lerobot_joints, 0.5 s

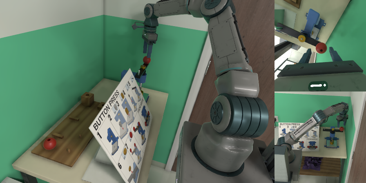R joints 76 48 44 68 -33 75 -65, 430 -501 276, -1 -1 -100, 52 -86 0, 63. Torso joints 592. Base. Camera 256 433 594, 18 -83 -52, -96 -27 11
{"j1.pos": 76.3, "j2.pos": 48.1, "j3.pos": 44.1, "j4.pos": 68.4, "j5.pos": -33.1, "j6.pos": 75.5, "j7.pos": -65.2, "grip.pos": 57, "t1.pos": 592.2, "forward.pos": 0.0, "left.pos": 0.0, "turn_left.pos": 0.0}

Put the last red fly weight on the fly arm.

{"j1.pos": 70.4, "j2.pos": 41.5, "j3.pos": 46.4, "j4.pos": 75.5, "j5.pos": -30.6, "j6.pos": 75.3, "j7.pos": -57.8, "grip.pos": 57, "t1.pos": 591.9, "forward.pos": 0.0, "left.pos": 0.0, "turn_left.pos": 0.0}
